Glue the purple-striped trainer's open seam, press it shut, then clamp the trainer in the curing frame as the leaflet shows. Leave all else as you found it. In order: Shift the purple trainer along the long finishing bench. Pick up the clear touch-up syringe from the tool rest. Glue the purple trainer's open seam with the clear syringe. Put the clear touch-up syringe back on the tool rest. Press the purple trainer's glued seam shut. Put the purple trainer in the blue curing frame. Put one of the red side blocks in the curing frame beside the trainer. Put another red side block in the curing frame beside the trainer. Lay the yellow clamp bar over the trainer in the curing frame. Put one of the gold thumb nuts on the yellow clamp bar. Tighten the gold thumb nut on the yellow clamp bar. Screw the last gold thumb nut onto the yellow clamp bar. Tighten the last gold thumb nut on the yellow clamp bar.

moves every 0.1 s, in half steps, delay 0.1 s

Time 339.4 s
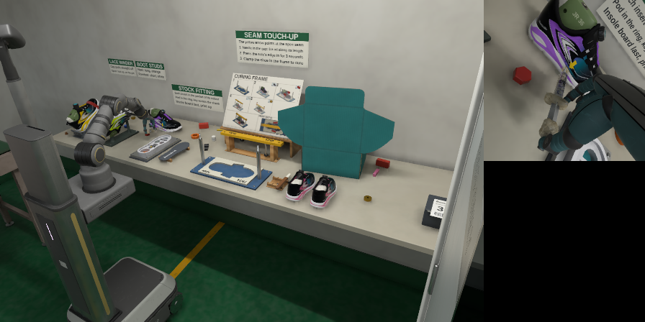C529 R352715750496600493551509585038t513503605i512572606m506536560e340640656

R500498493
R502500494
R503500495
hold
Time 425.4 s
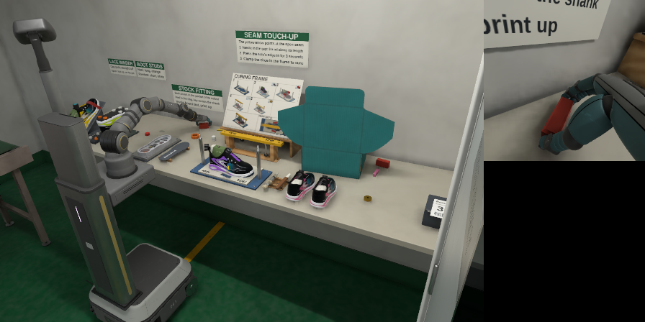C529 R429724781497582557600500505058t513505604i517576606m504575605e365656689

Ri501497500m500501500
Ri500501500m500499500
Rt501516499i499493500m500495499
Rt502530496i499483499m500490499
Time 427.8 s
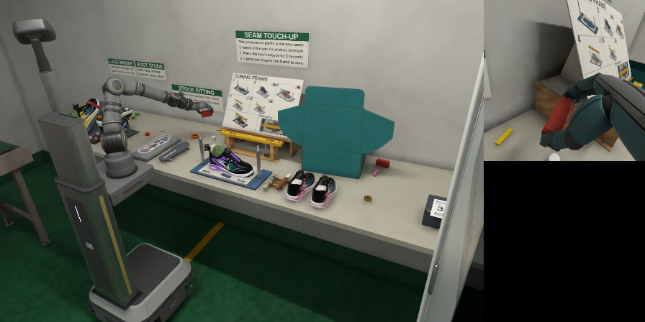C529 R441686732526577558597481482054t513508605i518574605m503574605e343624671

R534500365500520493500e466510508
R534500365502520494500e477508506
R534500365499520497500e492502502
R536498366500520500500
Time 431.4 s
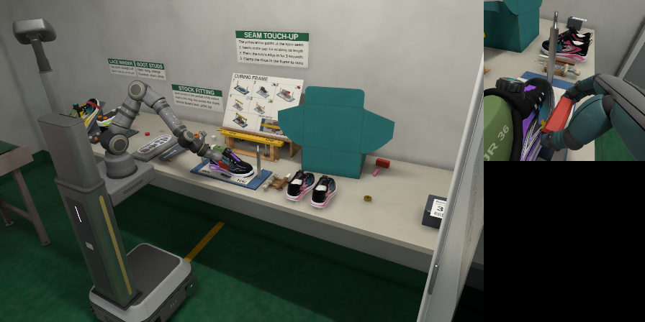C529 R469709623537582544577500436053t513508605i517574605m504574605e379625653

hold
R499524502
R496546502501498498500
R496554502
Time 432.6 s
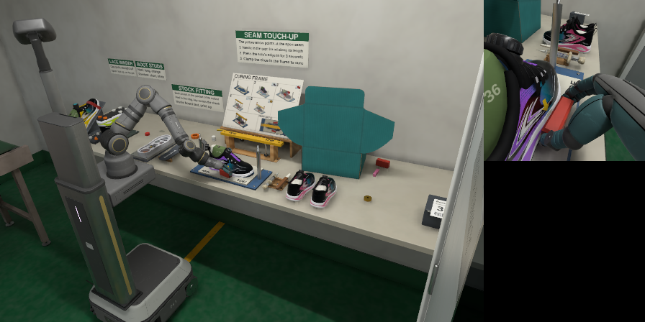C529 R469720624537581545577500436053t514507605i517574605m504574605e386632657

hold
hold
hold
Rt501529494i499481498m500489499
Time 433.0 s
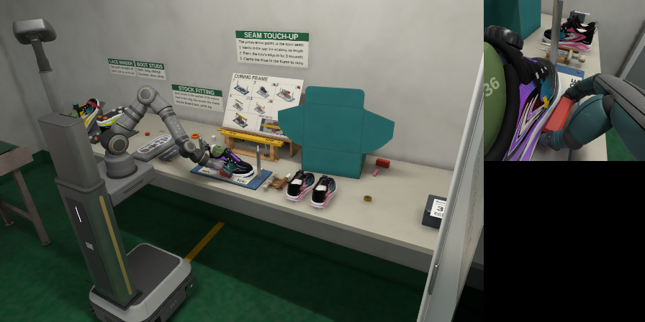C529 R469721624537581545577500436054t514507605i517574605m504574605e386633657

R498498499t500510499i500494500m500496500
R497496498t500499500i500501500m500501500
Rt500499500i500501500m500501500
R498494496t500499500i500502500m500502500
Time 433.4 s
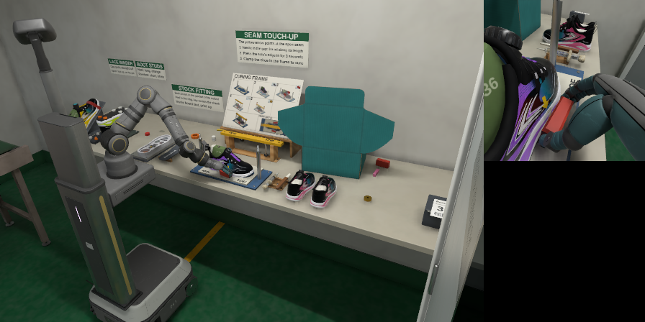C529 R469721623537581545577500436057t514505604i518575605m504575606e386633657

R498492496t500499500i500502500m500502500
R494482491t500495500i500506500m500506500e492488494
R487472487t500491500i500508500m500508500e485480490
R479454477t499494500i500505500m499505500e473466480
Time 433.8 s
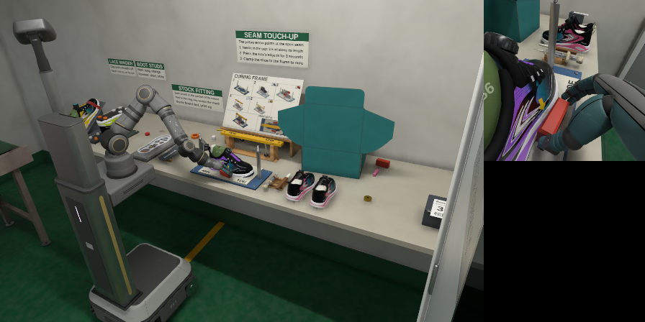C529 R468720622537581545577500436062t514503604i518578605m504578606e386632657

R473440468t499498500i500501500m499500500e463454469
R473438465i500497500m499497500e459452464
R475446469i500497500e462458467
R484464480t500501500
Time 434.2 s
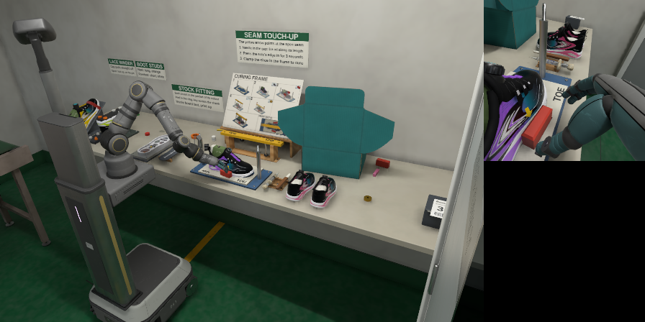C529 R464712618537581545577500436071t513498605i518582605m504581606e380626653

hold
hold
hold
hold
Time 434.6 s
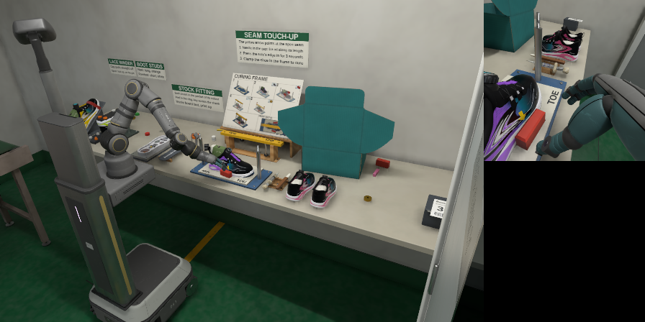C529 R462707615537581545577500436068t513499605i518580605m503580606e377622650

B500499500
B499495500
B498489500
B497482500
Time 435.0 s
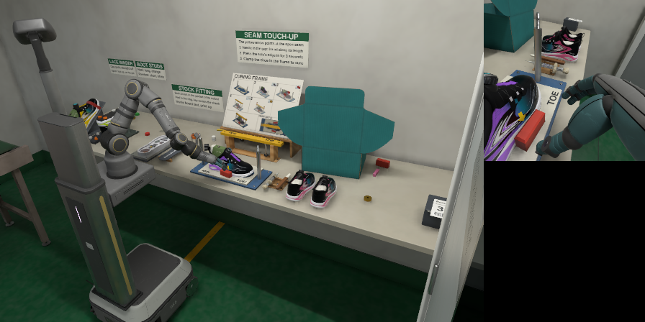C529 R463707615537581545577500436068t513499605i518580605m503580606e377622650

B496475500
B494469500
B493463500
B492458500
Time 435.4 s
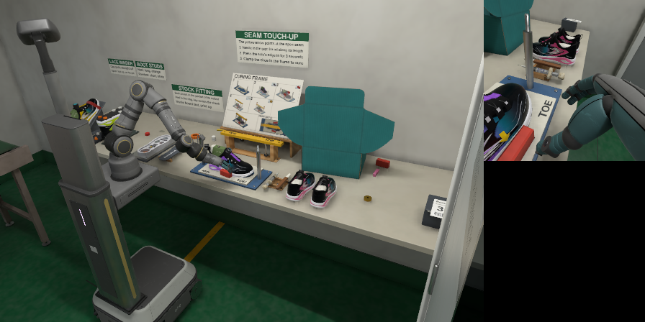C529 R469707609537581545577500436068t513499605i518580605m503580606e384622644

B492452500
B491447500
B490442500
B489438499
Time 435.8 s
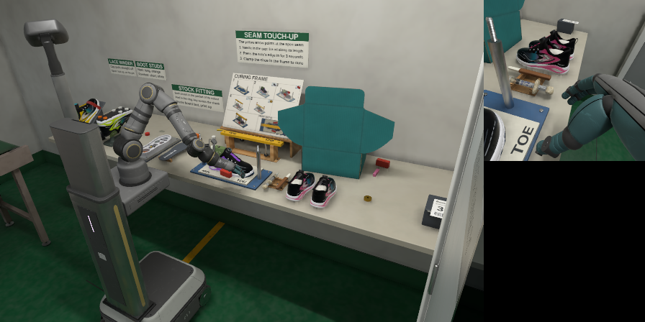C529 R485707595537581545577500436068t513499605i518580605m503580606e398622631

B488434499
B488431500
R502500501 B487428500
B487425500
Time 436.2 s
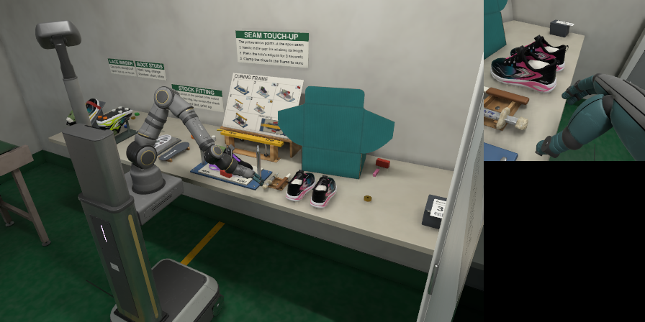C529 R505707577537581545577500436068t513499605i518580605m503580606e418622614

B486423500
B486421500
B486420500
B486420499
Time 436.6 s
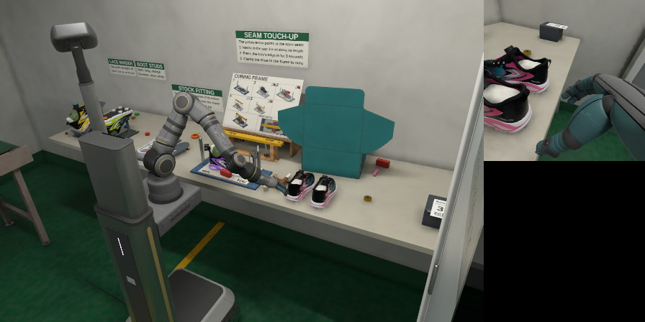C529 R529707556537581545577500436068t513499605i518580605m503580606e441622593

B486420500
B486421500
B486422500
B487424499
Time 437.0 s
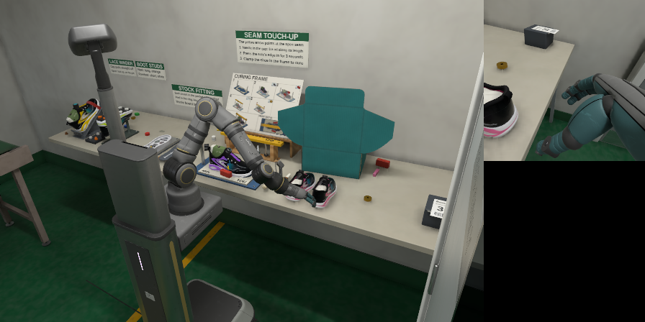C529 R553707535537581545577500436068t513499605i518580605m503580606e465622572

B487426499
B488429500
B488432500
B489435500
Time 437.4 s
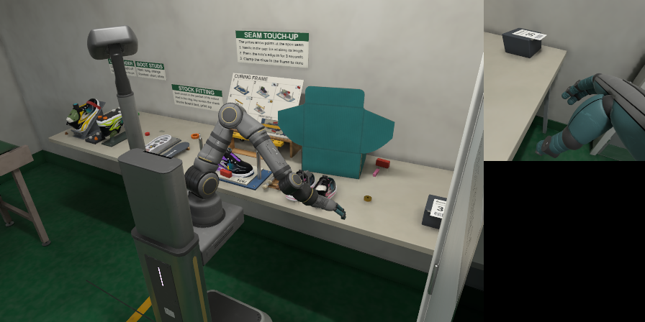C529 R575707515537581545577500436068t513499605i518580605m503580606e487622552

B489439500
B490444500
B491449500
B492455500
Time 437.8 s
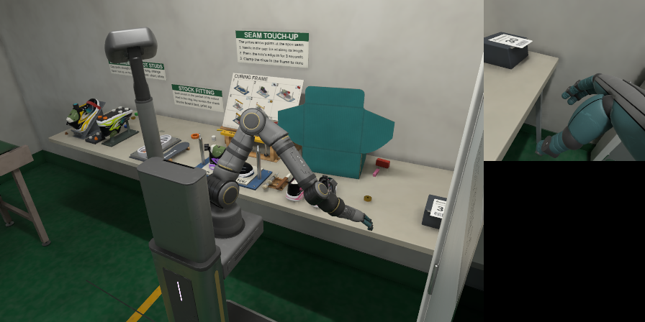C529 R593707499537581545577500436068t513499605i518580605m503580606e506622535

B493460500
B494466500
B495471500
B496478500
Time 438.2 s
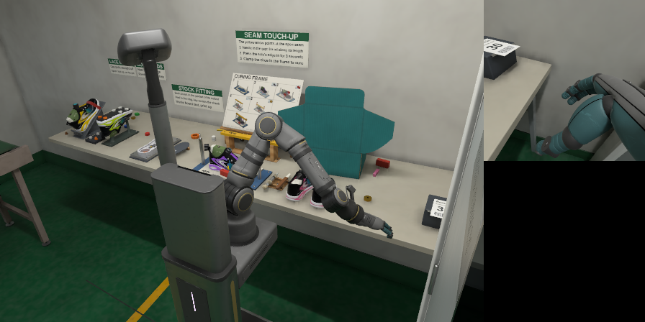C529 R605707488537581545577500436068t513499605i518580605m503580606e519622524

B497484500
B498491500
hold
hold
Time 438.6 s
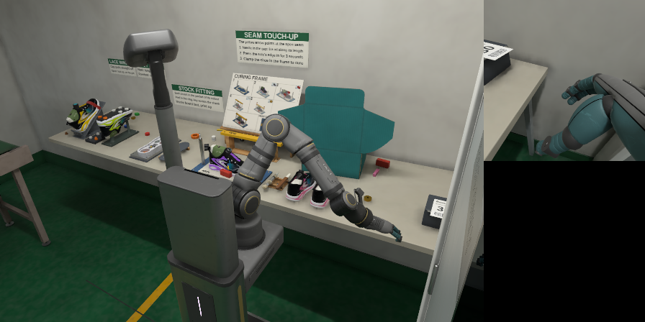C529 R609707484537581545577500436068t513499605i518580605m503580606e524622519

hold
hold
hold
R501484513496488507500t500495500i500505500m500505500
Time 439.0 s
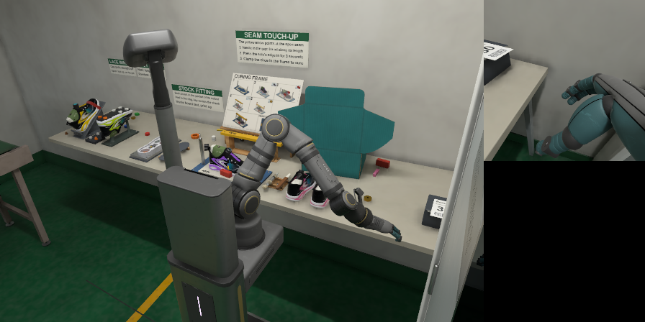C529 R609707485537581545577500436068t513499605i518580605m503580606e524622519

R502470526491474511500
R505456537486464514500
R502452540485460516500
R502452540483460515500
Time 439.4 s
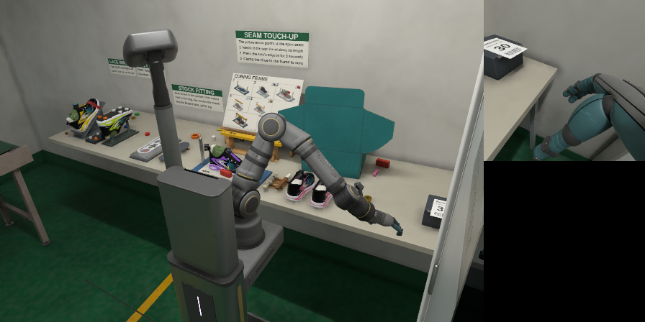C529 R609703489526585545585502447078t513494605i518585605m503585606e521620517

R502452540481458514500
R501452542481458511500
R501452542481458507500
R500452540482458502500
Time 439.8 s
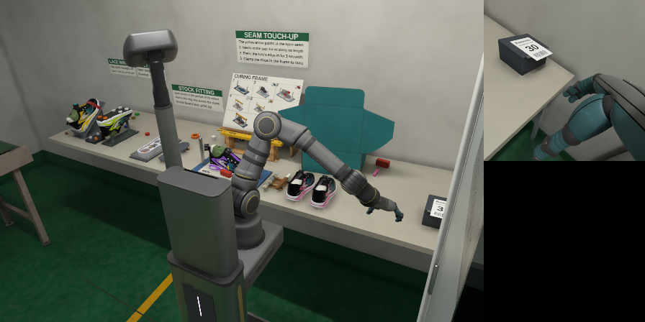C529 R609695495510591540595504468078t513494605i518585605m503585606e518618517

R500454540482456498500
R500454540482456495500
R500454540482458491500
R500454540483460486500
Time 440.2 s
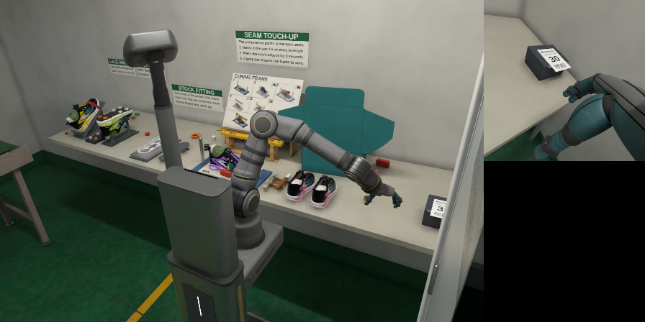C529 R608688501502595531600501491078t513494605i518585605m503585606e515617517

R498456539485460483500
R498458539487460480500
R496458538489460476500
R497458537490462475500
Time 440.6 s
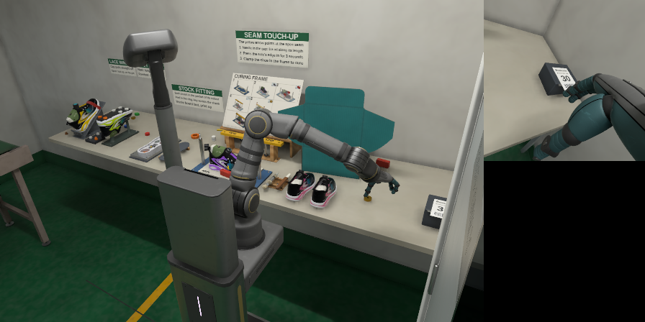C529 R608681507504597524599493512078t513494605i518585605m503585606e510614514

R496458536492464473500
R497460534493464471500
R497462534497466469500
R495464533498466467500
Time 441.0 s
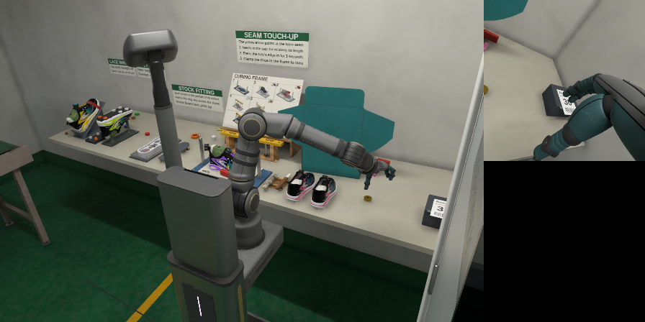C529 R608674513516597520591477535078t513494605i518585605m503585606e505612508

R495464533499468468500
R496464531499468468500
R497468527500472471500
R500478519500480481500
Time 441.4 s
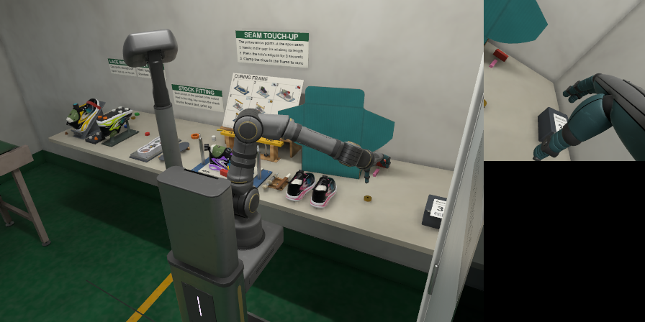C529 R607668518529593524577463551078t513494605i518585605m503585606e502611503

hold
hold
hold
hold
